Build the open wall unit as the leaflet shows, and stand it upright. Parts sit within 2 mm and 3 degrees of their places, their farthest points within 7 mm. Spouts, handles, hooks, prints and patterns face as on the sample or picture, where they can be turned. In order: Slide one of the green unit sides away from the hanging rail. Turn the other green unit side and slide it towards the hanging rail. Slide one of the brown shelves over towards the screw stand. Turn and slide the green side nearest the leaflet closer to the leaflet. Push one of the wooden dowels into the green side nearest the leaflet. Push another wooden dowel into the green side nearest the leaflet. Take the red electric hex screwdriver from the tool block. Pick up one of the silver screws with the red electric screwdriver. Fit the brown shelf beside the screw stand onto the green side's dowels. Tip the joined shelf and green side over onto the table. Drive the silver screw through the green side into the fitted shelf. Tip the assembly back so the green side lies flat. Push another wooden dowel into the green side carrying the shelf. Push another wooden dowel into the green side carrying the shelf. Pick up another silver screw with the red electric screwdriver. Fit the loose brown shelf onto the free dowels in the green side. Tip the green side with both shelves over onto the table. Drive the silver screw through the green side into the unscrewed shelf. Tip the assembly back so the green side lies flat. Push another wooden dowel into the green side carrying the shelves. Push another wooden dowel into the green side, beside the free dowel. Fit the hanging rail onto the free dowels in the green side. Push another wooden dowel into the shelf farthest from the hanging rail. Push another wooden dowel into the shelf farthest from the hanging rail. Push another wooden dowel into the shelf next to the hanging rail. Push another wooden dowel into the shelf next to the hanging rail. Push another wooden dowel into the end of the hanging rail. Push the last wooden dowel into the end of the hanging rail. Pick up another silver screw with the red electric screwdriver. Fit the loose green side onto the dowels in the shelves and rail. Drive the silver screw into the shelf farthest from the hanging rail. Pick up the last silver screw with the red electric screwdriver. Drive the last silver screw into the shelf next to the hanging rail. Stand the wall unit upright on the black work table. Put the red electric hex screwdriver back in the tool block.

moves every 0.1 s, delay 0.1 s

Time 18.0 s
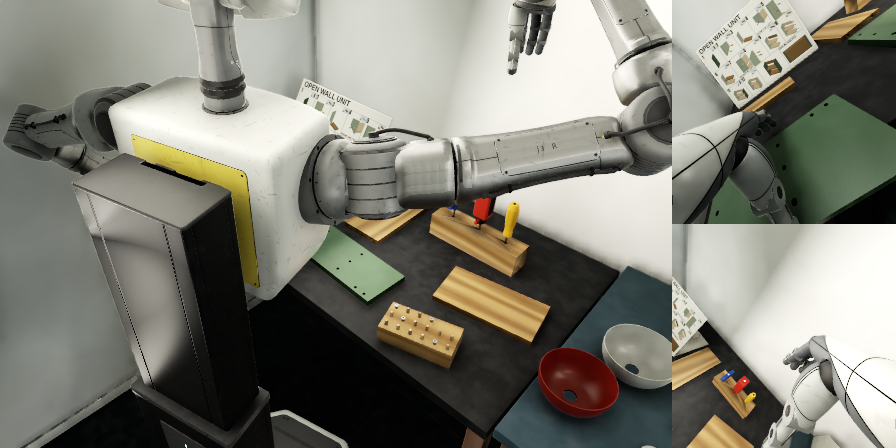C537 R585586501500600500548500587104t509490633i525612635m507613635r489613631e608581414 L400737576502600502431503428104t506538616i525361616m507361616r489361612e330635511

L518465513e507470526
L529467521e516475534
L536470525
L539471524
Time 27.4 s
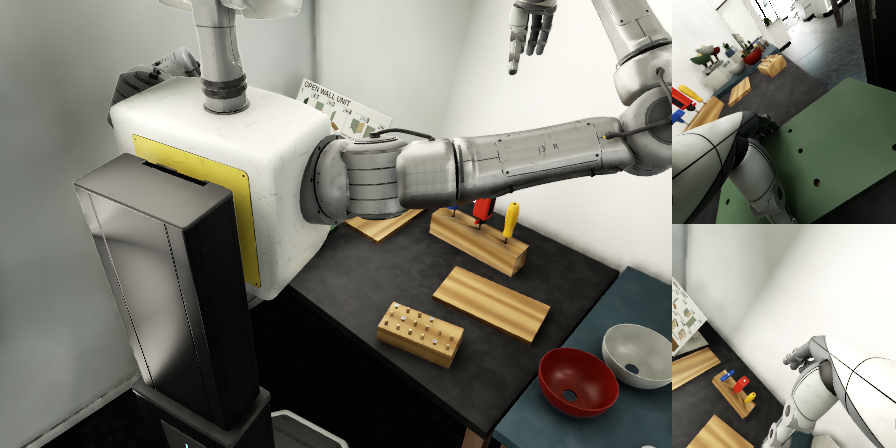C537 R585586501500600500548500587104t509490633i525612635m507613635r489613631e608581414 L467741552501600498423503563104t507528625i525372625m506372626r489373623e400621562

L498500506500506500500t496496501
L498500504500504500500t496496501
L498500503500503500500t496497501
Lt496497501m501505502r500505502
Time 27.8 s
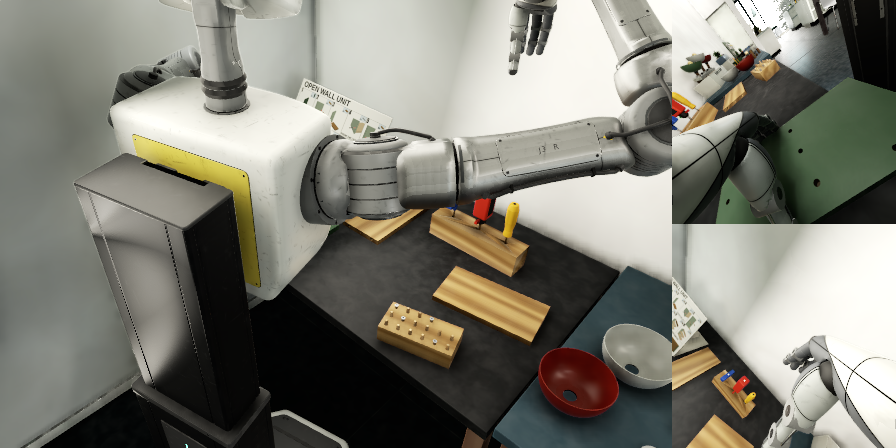C537 R585586501500600500548500587104t509490633i525612635m507613635r489613631e608581414 L466741554502600498428503569104t507527625i525372625m506372626r489373623e403620562

Lt496497501
Lt496496501m500504501
Lt496496502
Re499495498 Lt496496501
Re496482489 Lt496496501i501503501
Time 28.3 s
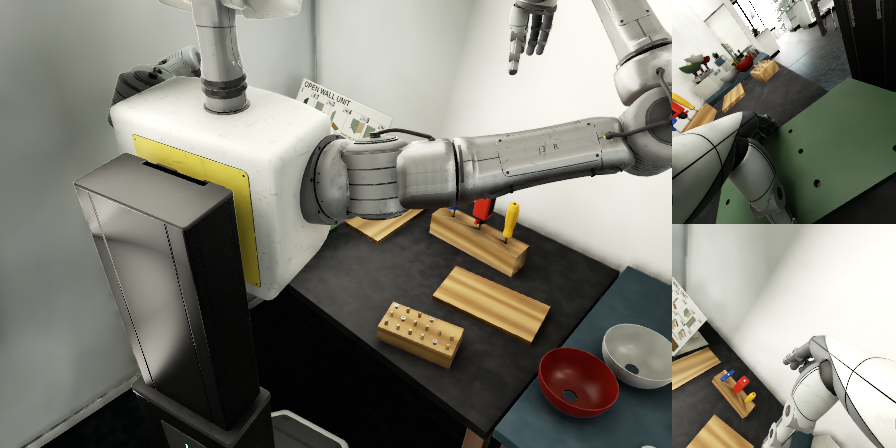C537 R585586501500600500548500587104t509490633i525612635m507613635r489613631e608581414 L466741555502600498429503570104t507528625i525372625m507373626r489373623e404620562

Re494476483 Lt497496501
Re493476484 Lt496496501
Re493478486 Lt496497501i500503502
Re492478487 Lt496497501
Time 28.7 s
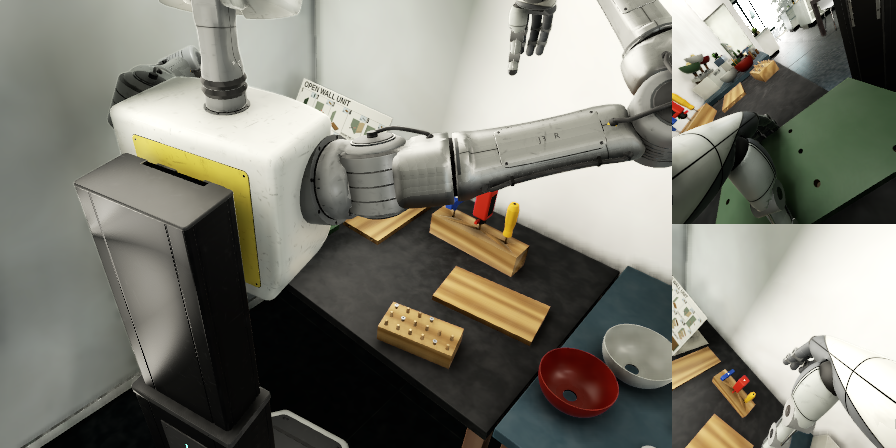C537 R585586501500600499548500588104t509490633i525612635m507613635r489613631e606572407 L466741555501600498429503570104t507528625i525372625m507373626r489373623e404620562

Re492479489 Lt496497501
Re492481491 Lt497496501
Re492482492 Lt497496501
Re492483494 Lt497497501
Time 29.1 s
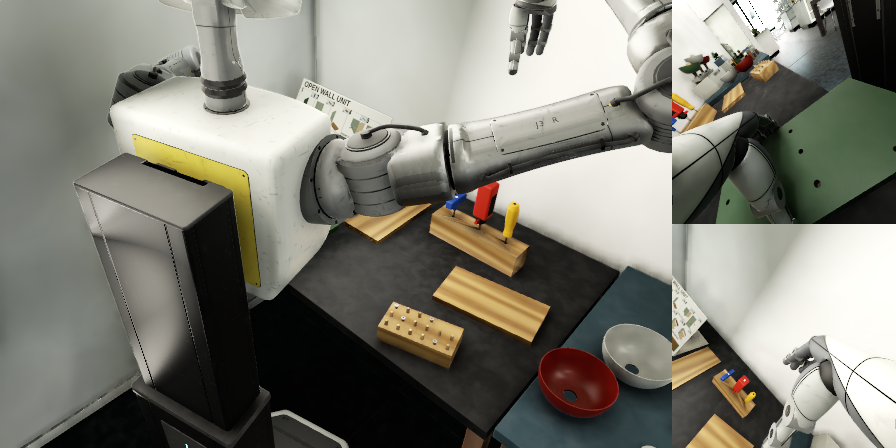C537 R585586501500600500548500587104t509490633i525612635m507613635r489613631e603562401 L466741555501600498429503570104t507528625i525372625m507373626r489373623e404620562

Re493485495 Lt496498501
Re492484496 Lt496498501
Re492484496 Lt497496501r501504502
Re492485496 Lt497495502
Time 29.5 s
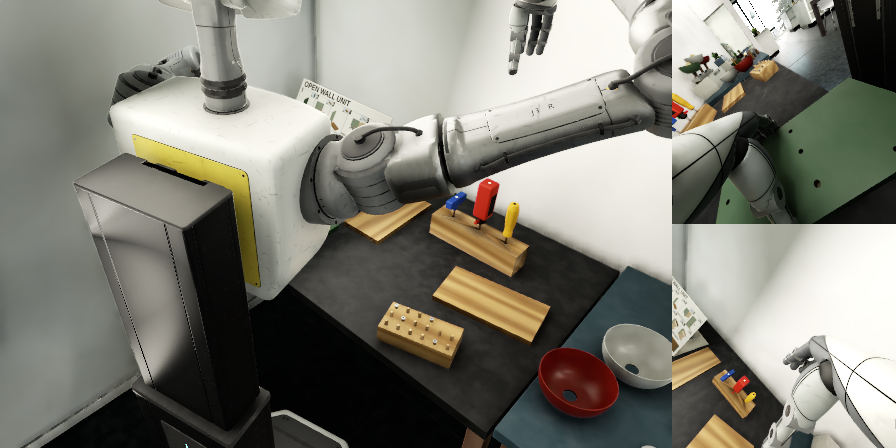C537 R585586501500600500548500587104t509490633i525612635m507613635r489613631e599555398 L466741555501600498429502570104t506529624i525372625m507373626r489373623e404620562

Re491485497 Lt497496501
Re491484497 Lt497496501
Re491484498 Lt497496501r500505502
Re492486499 Lt497497501
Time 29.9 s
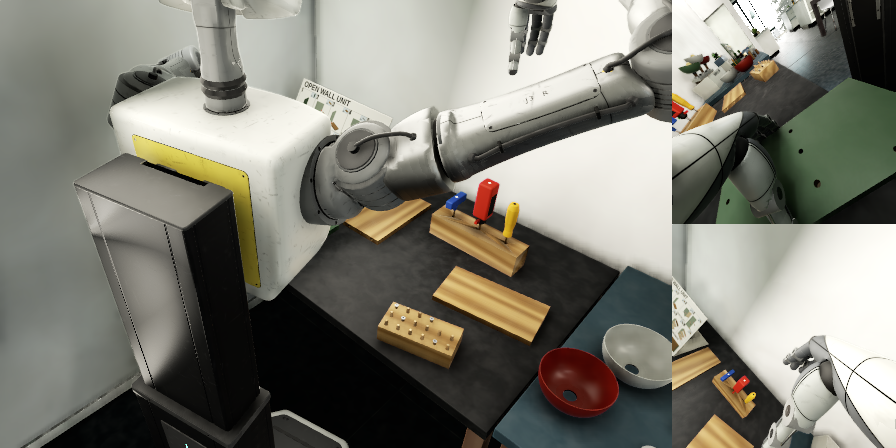C537 R585586501500600500548500588104t509490633i525612635m507613635r489613631e595549395 L466741555501600498429503570104t507528625i525372625m507373626r489373623e404620562

Lt497498501
Lt497498501
Lt497497501
Lt497496502m500503501r500504502
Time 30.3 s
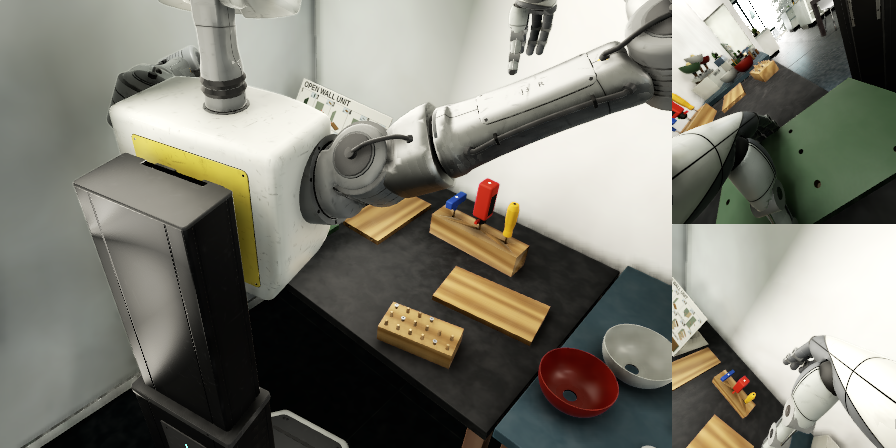C537 R585586501500600500548500587104t509490633i525612635m507613635r489613631e593545394 L466741555501600498429502570104t506529624i525372625m507373626r489374623e404620562

Lt497496502i500502501
Lt499499500i500501500m500501500r500502501
Lt500501499i500501500m500501500r500501500
Li500500499m500500499r500500499
Li500499499m500499499r500499499
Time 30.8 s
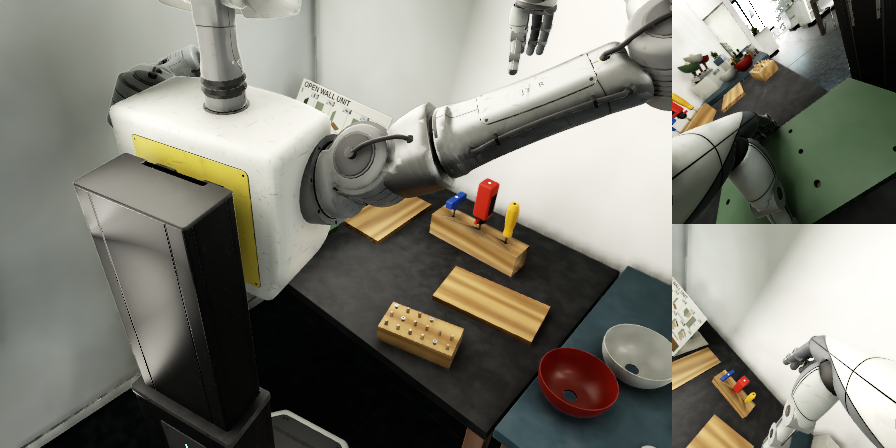C537 R585586501500600500548500587104t509490633i525612635m507613635r489613631e593545394 L466741555501600498429502570104t506529624i525371625m507372626r489373623e404620562

Lt500502497i500499499m500499499r500499499
Lt500503495i500498499m500498498r500498499
Lt500508491i500493495m500494494r500496496
Lt499515487i499490491m500492492r500491491
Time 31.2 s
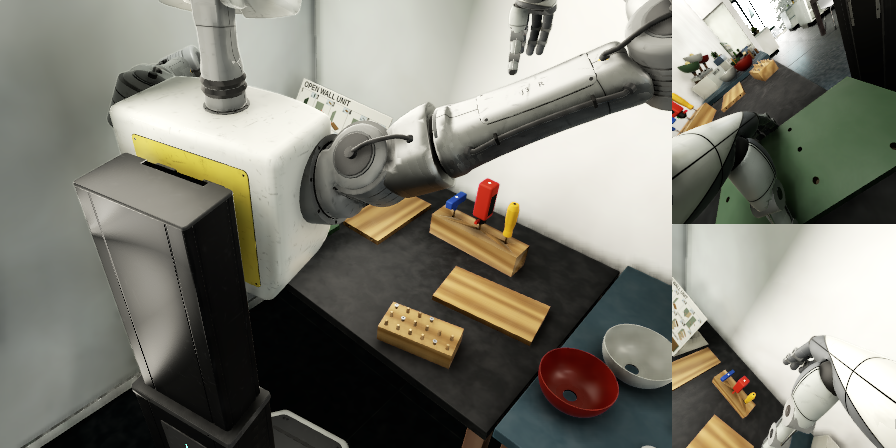C537 R585586501500600500548500587104t509490633i525612635m507613635r489613631e593545394 L466741555501600499429502570104t507522626i526368622m507368623r489369621e404620562

Lt498518487i499492491m500491491r500493492
Lm499494493r500493492
Lt498522487i500501500m499498497r500497497
Lt499515487i500503503m500502502r500500501
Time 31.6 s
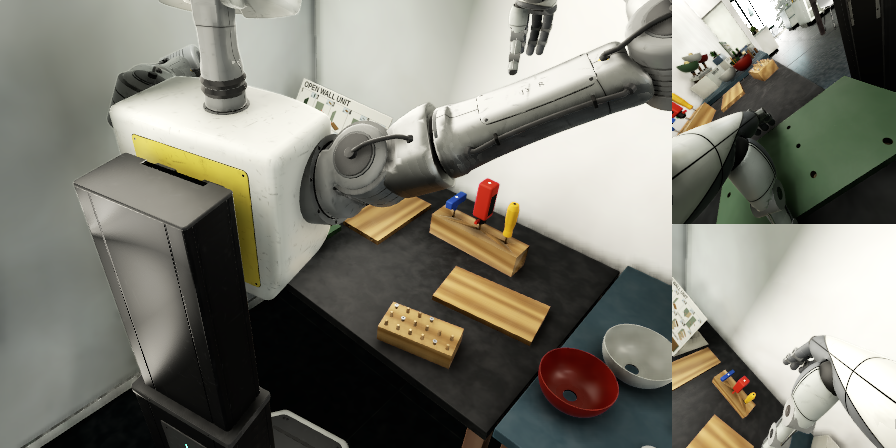C537 R585586501500600500548500587104t509490633i525612635m507613635r489613631e593545394 L466741555501600498429502570104t506529624i525359613m506359613r489359610e405619562

Lt500506493
R498499499 Lt500504497m500502503r500502502
R495499502501500502500 L499495499
R491499506501501505500 L499489499t500502499
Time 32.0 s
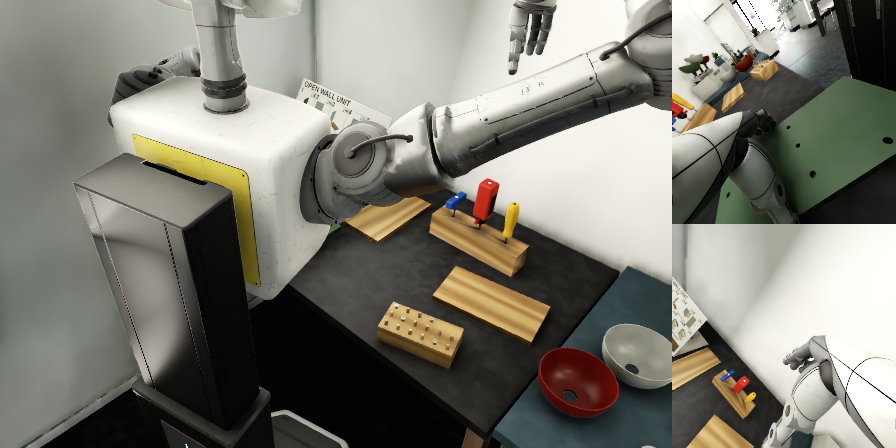C537 R585586501499600500548500587104t509490633i525612635m507613635r489613631e593545394 L466741555501600498429503570104t506536617i525362616m506361616r489361612e404620562

R485498512502502509500 L500482500
R480498517503503512500 L500478500
R476498521503503515500 L499480499
R472498523504503517500e500495520 L498484499
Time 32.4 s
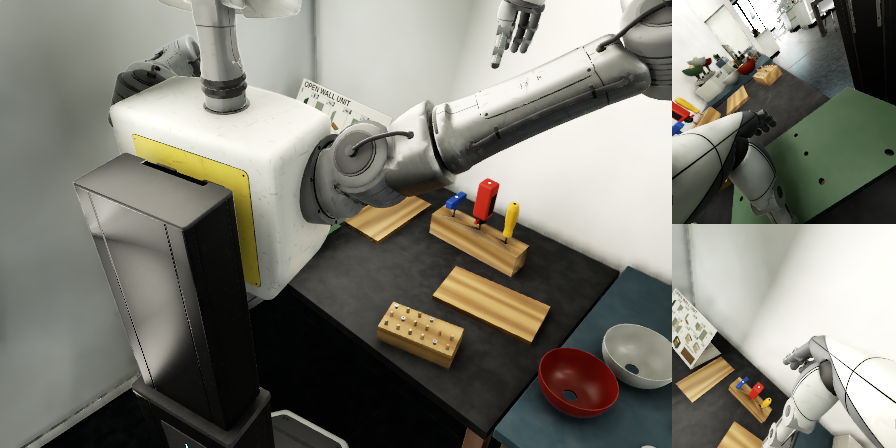C537 R576586509481598503551507586104t509490633i525612635m507613635r489613631e593544401 L466732555502600498429503570104t506537616i525362616m506361616r489361612e402612563

R472497524505504518500e500496519 L499490500
R473497523504504518500e501499520
R474497523503504518500e502501520
R476496523503505518500e502501520 L500499499
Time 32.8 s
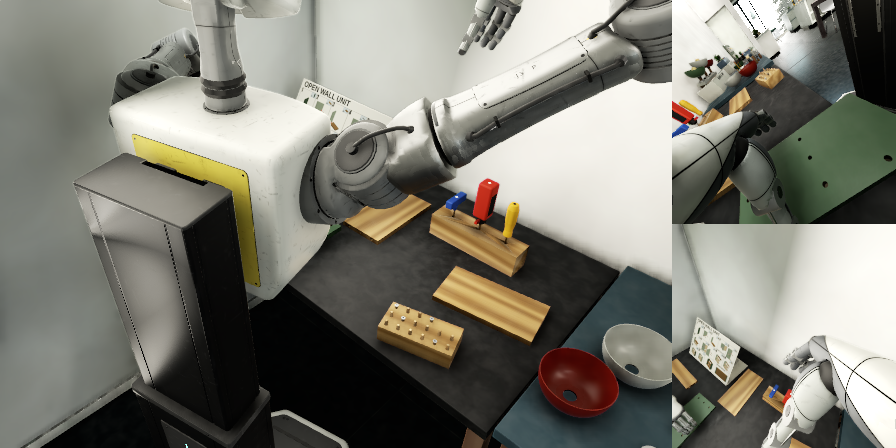C537 R563584520456589510553517583104t509490633i525612635m507613635r489613631e593542409 L466730555501600498429503570104t506537616i525362616m506361616r489361612e402610564

R477496522503506518500e502502519
R478495521503506518500e502504519
R479494521502506518500e502505520
R481495521502506518500e502505520
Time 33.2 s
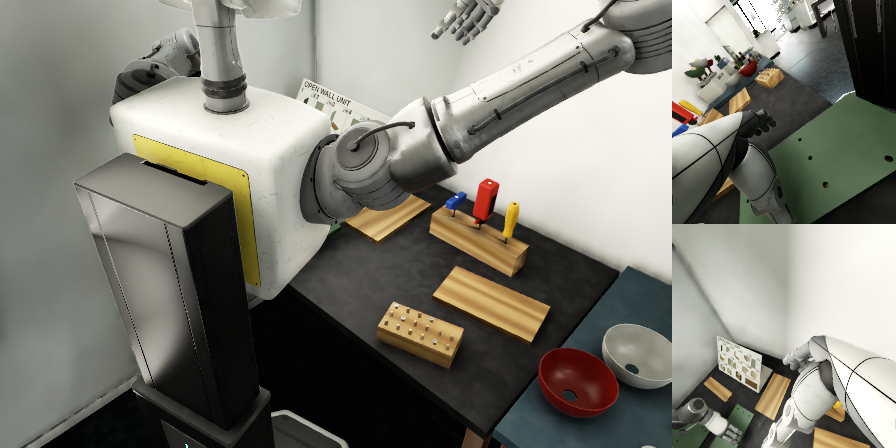C537 R554582529438577516554528580104t509490633i525612635m507613635r489613631e593543414 L466730555501600498429503570104t506537616i525362616m506361616r489361612e402610564

R482495521501506518500
R483494521501506518500
R485495521501507518500
R487495520500507518500
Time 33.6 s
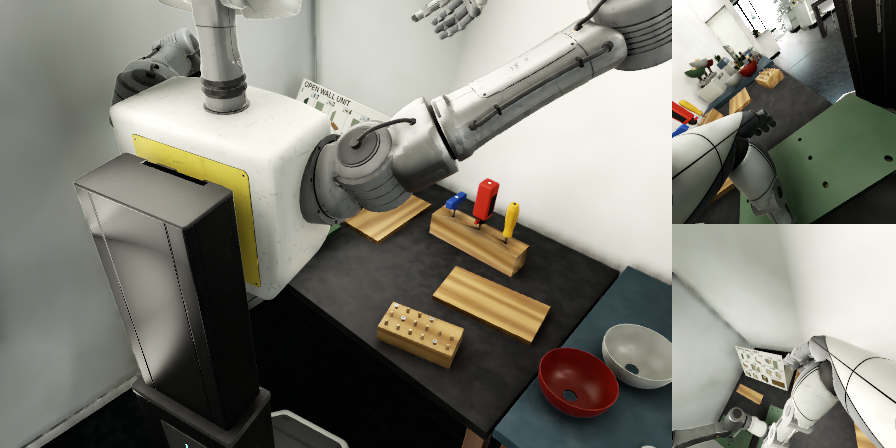C537 R545579539421557523552542575104t509490633i525612635m507613635r489613631e594545422 L466730555501600498429503570104t506537616i525362616m506361616r489361612e402610564

R488495519499507518500
R489496520499507517500
R491496520499507517500
R492496519499508517500
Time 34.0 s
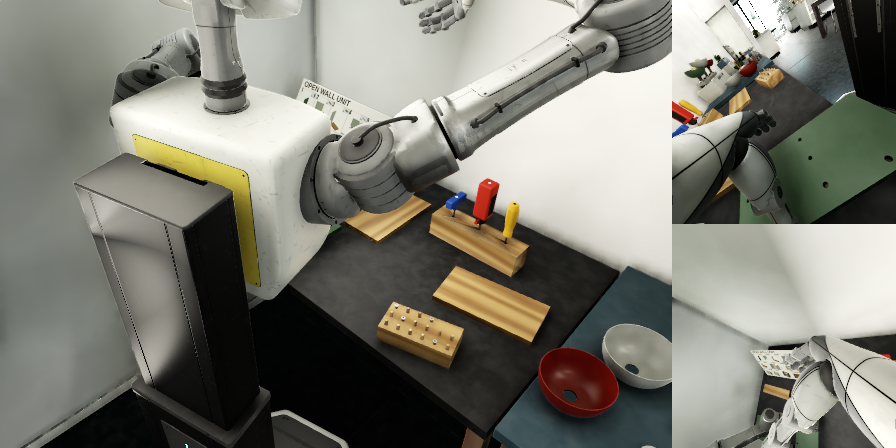C537 R540577549412536530546556569104t509490633i525612635m507613635r489613631e595549430 L466730555501600498429503570104t506537616i525362616m506361616r489361612e402610564

R493496519498508517500e500508517
R495496519498508517500e500508517
R496498519498508517500
R497499518497508517500
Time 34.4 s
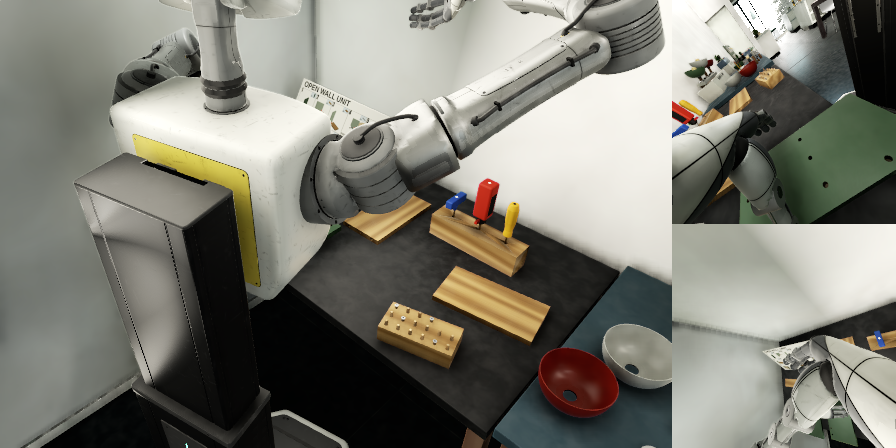C537 R537574559409514540537570561104t509490633i525612635m507613635r489613631e595552436 L466730555501600498429503570104t506537616i525362616m506361616r489361612e402610564

R498500518497508517500
R500501518497508516500
R501502518496508516500
R501503518496508517500
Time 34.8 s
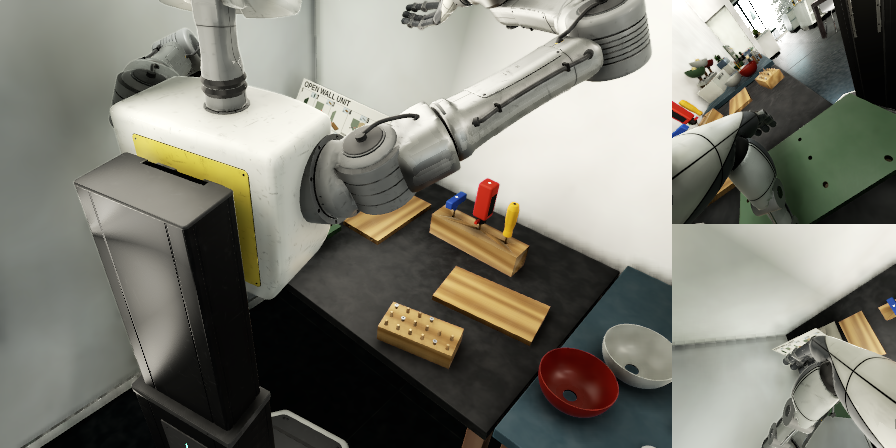C537 R537574568414494550525581553104t509490633i525612635m507613635r489613631e596557442 L466730555501600498429503570104t506537616i525362616m506361616r489361612e402610564

R502503517496508516500
R504505517496509516500
R504506517495509516500
R505507516495508516500
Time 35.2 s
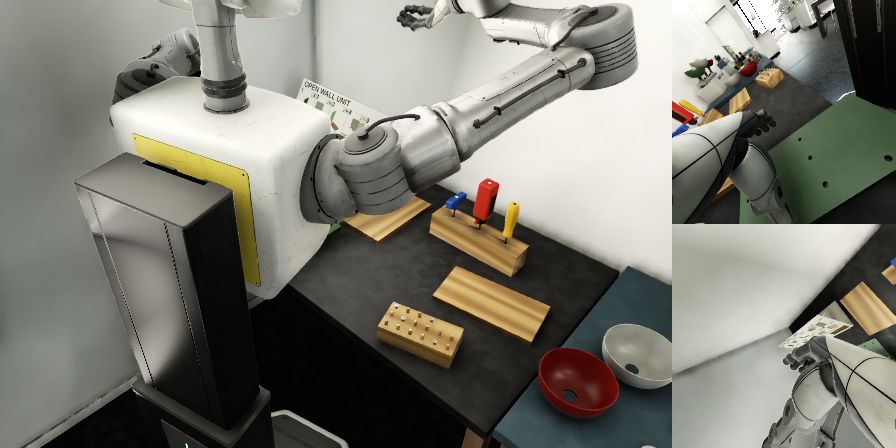C537 R538576577424478561510589545104t509490633i525612635m507613635r489613631e596563448 L466730555501600498429503570104t506537616i525362616m506361616r489361612e402610564

R506508515495508516500
R506509515495508516500
R507510515495509516500
R507512514494509515500
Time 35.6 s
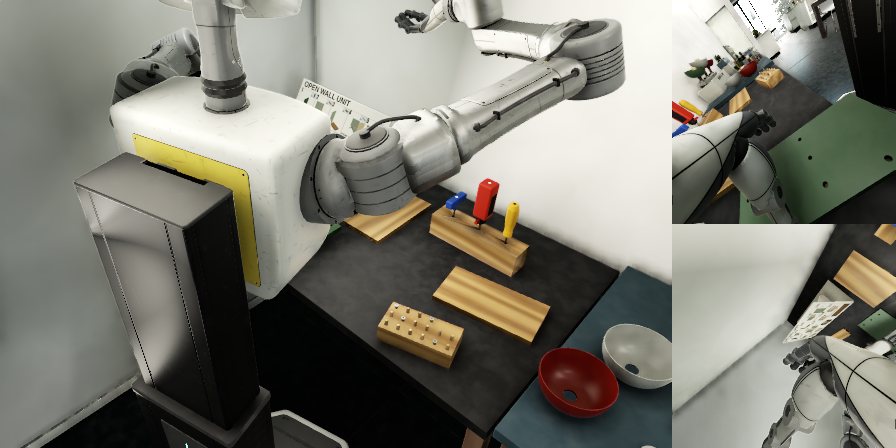C537 R542579585439467572492593537104t509490633i525612635m507613635r489613631e596570453 L466730555501600498429503570104t506537616i525362616m506361616r489361612e402610564

R507514513494508515500
R507514513494508515500
R508516513494509515500
R508518512494509515500
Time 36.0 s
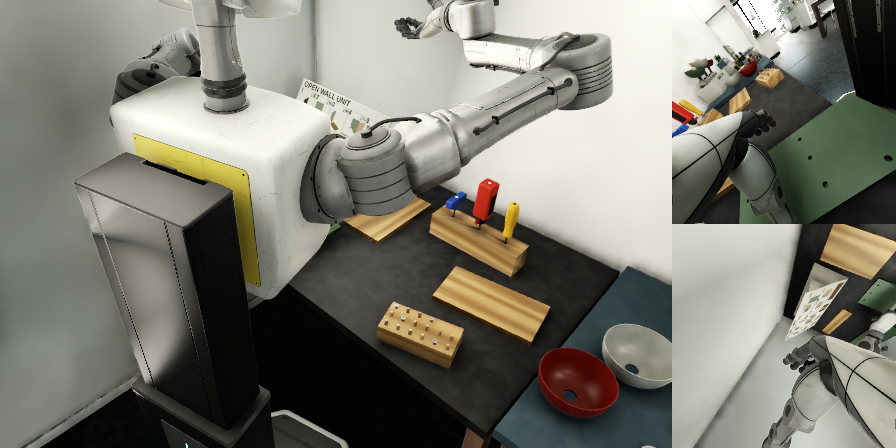C537 R546586593460462583473592529104t509490633i525612635m507613635r489613631e596578459 L466730555501600498429503570104t506537616i525362616m506361616r489361612e402610564

R506512508495506511500
R503504502
hold
R499499497
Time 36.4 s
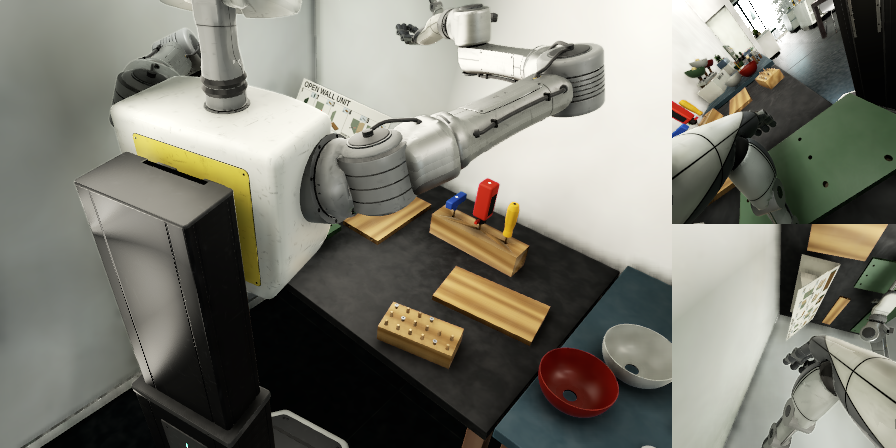C537 R549590596468463587465590526104t509490633i525612635m507613635r489613631e595581460 L466730555501600498429503570104t506537616i525362616m506361616r489361612e402610564

hold
hold
hold
R499498498
hold
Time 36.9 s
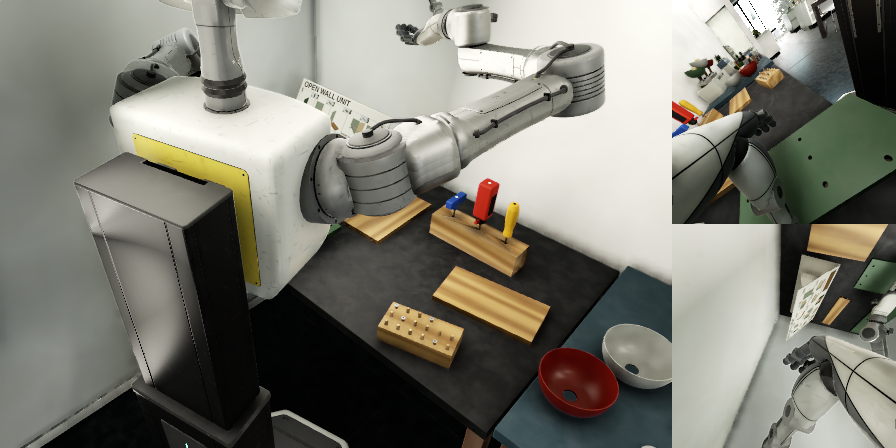C537 R548590596468463587465590526104t509490633i525612635m507613635r489613631e595581460 L466730555501600498429503570104t506537616i525362616m506361616r489361612e402610564

L500499498
hold
hold
R504508504497504507500
R507517509494507513500
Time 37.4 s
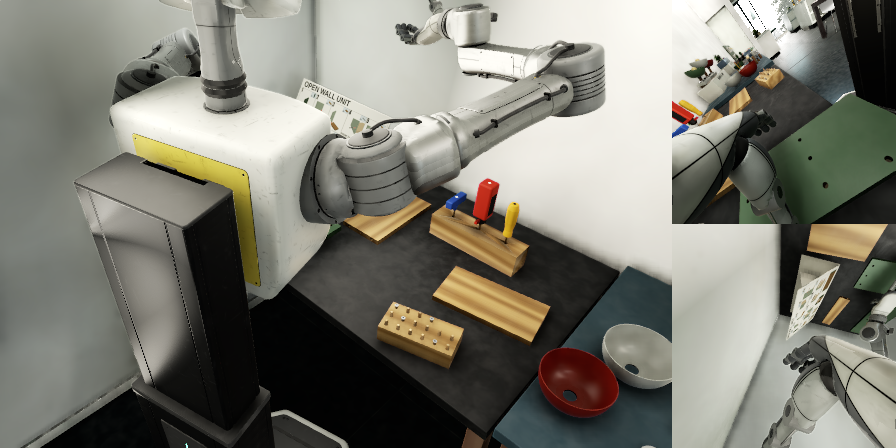C537 R549591597471463588462589525104t509490633i525612635m507613635r489613631e595582461 L466730554501600498429503570104t506537616i525362616m506361616r489361612e402610564

R508522510493508515500
R508523509493509515500
R508524508493509515500
R508524506492509514500 L500499499
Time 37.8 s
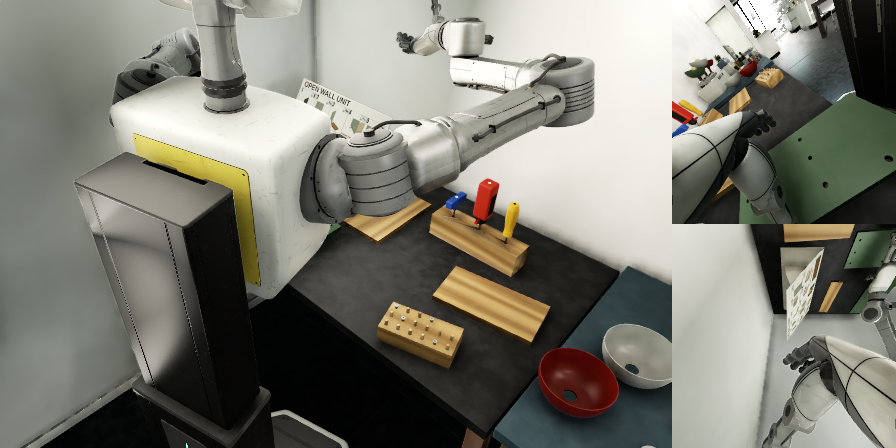C537 R553600601488468594448583522104t509490633i525612635m507613635r489613631e594588463 L466730555501600498429503570104t506537616i525362616m506361616r489361612e402610564

R506526505492508514500
R505527505492508515500
R505529504492509515500
R505529504492509514500
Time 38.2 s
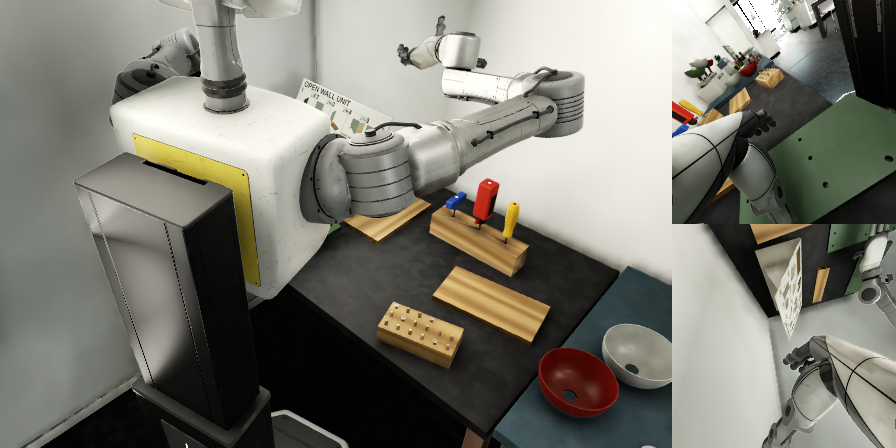C537 R556613605506480598433572519104t509490633i525612635m507613635r489613631e593594466 L466730555501600498429503570104t506537616i525362616m506361616r489361612e402610564

R505530502491508514500
R504530501491508514500
R504532500491509514500e494519507
R502532500491509514500
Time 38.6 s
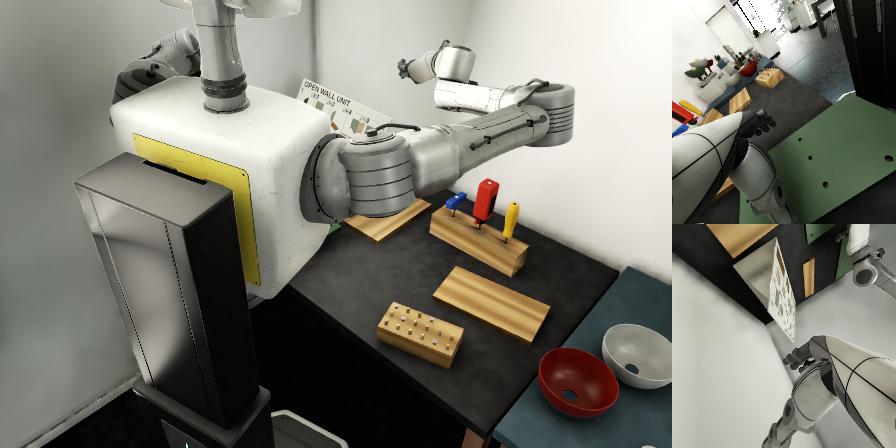C537 R559627606522496598422559520104t509490633i525612635m507613635r489613631e591601469 L466730555501600498429503570104t506537616i525362616m506361616r489361612e402610564

R501533499491508513500
R500532498491508513500
R499533496490509513500
R498533494490509514500
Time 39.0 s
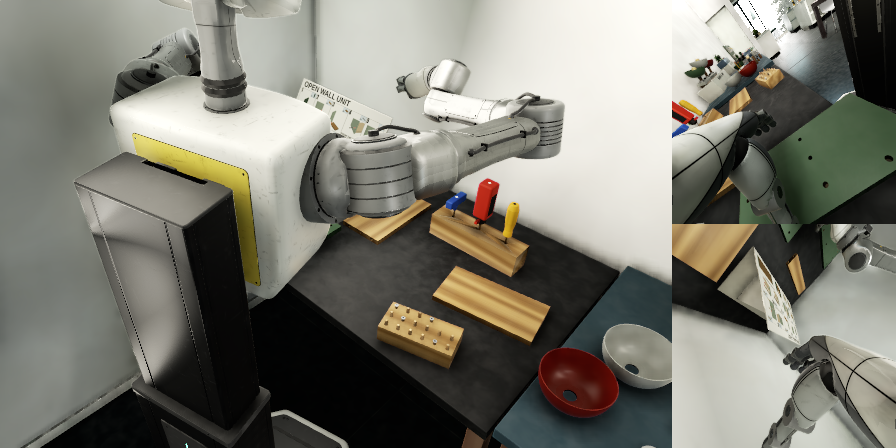C537 R560643606533516593414545523104t509490633i525612635m507613635r489613631e589608471 L466730555501600498429503570104t506537616i525362616m506361616r489361612e402610564

R496534493490508514500
R496534492490508513500
R494535491490508513500
R493535491490508513500
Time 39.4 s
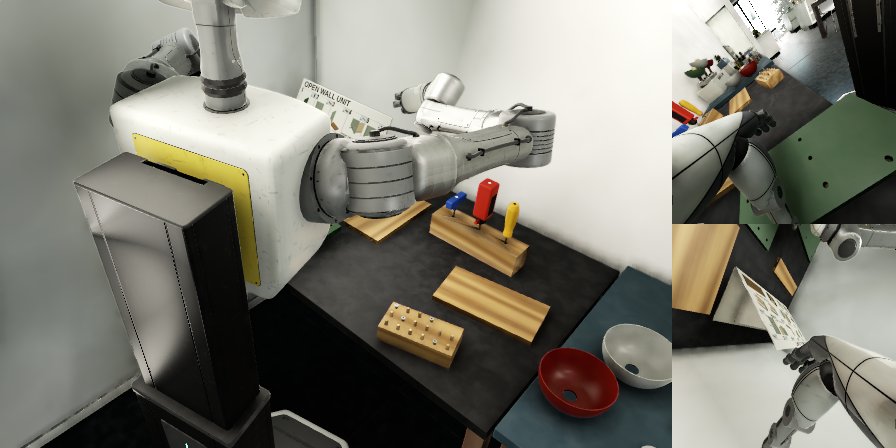C537 R559660604539537584409530528104t509490633i525612635m507613635r489613631e587614472 L466730555501600498429503570104t506537616i525362616m506361616r489361612e402610564

R492534490490508513500
R491535489489508512500
R491534488489508512500
R490534487489508513500
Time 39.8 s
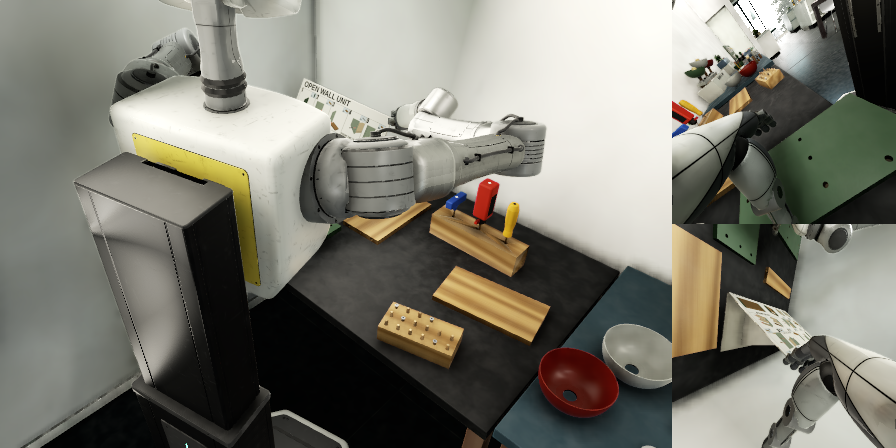C537 R556676599539557572408518536104t509490633i525612635m507613635r489613631e584620473 L466730555501600498429503570104t506537616i525362616m506361616r489361612e402610564

R488533486489508513500
R487532485488508512500
R485531483488508512500
R483530483488507512500
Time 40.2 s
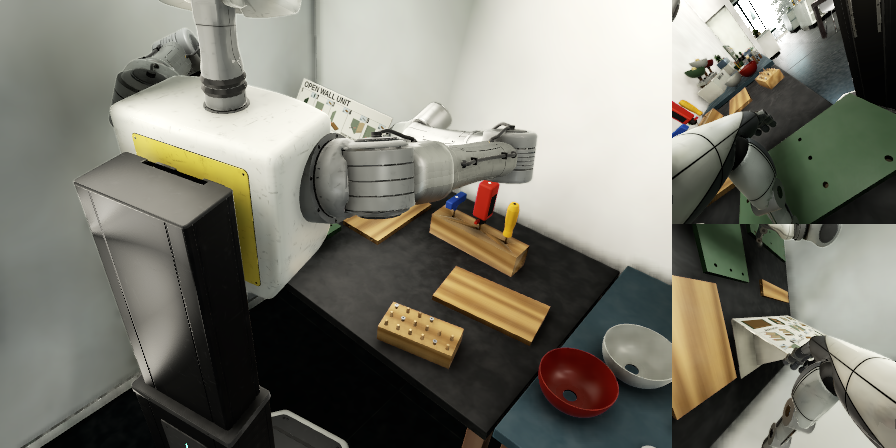C537 R551692593535576555411508545104t509490633i525612635m507613635r489613631e582625475 L466730555501600498429503570104t506537616i525362616m506361616r489361612e402610564

R482529482488507512500
R481528481488508512500
R480528480488508512500
R480528480488507512500
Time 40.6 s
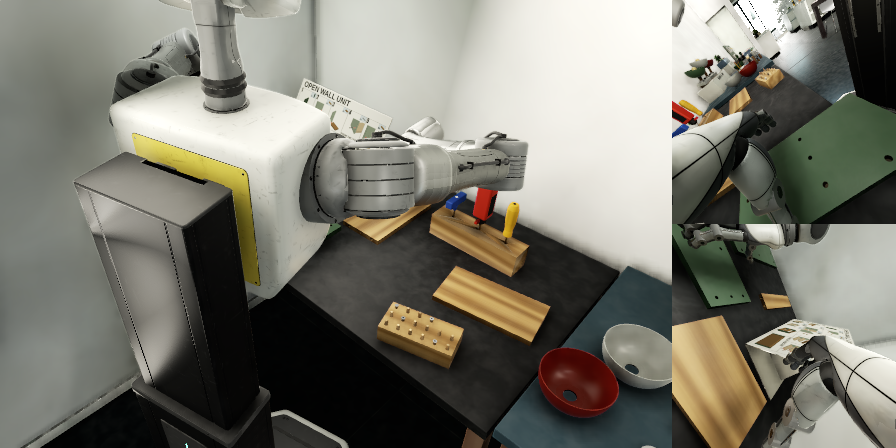C537 R542706585525590536416501554104t509490633i525612635m507613635r489613631e579630475 L466730555502600498429503570104t506537616i525362616m506361616r489361612e402610564

R479528479488507512500
R479527479488507512500
R480525481488506511500
R482523482489506510500
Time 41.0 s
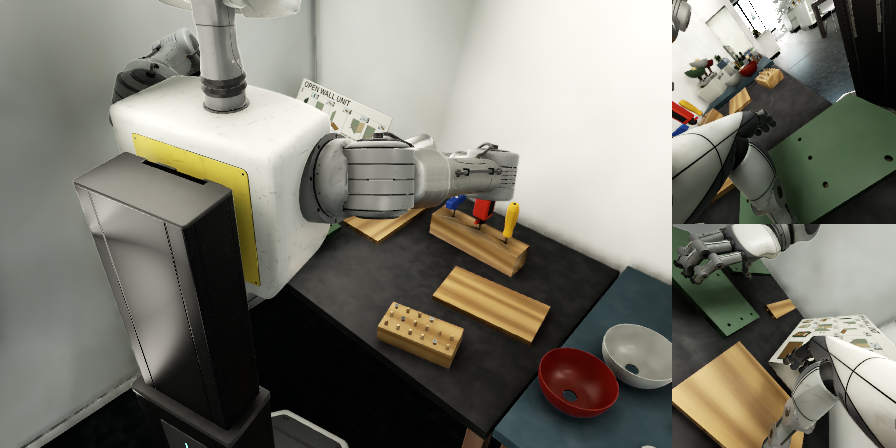C537 R533719575511598517422498563104t509490633i525612635m507613635r489613631e576637475 L466730555501600498429503570104t506537616i525362616m506361616r489361612e402610564

R487518486492505508500
R490512489494503506500
R494508492496502504500
R495505494497502503500
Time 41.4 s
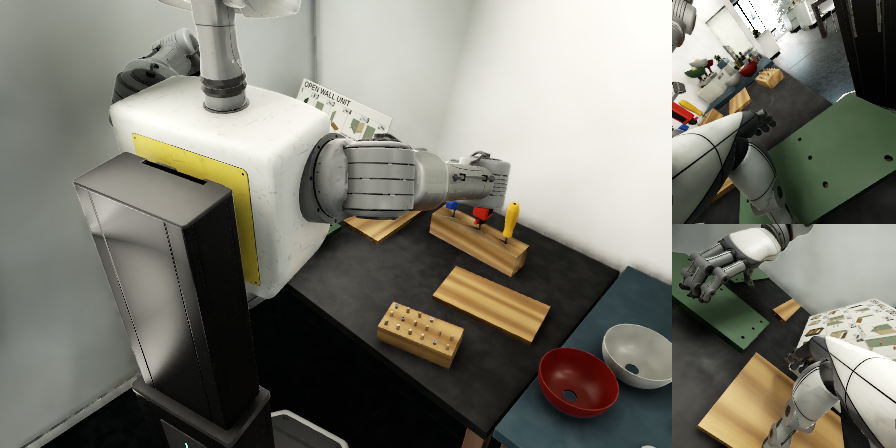C537 R527727570500600504427497568104t509490633i525612635m507613635r489613631e572641475 L466730555502600498429503570104t506537616i525362616m506361616r489361612e402610564

R496503495
R498502496499501501500
R499501497
hold
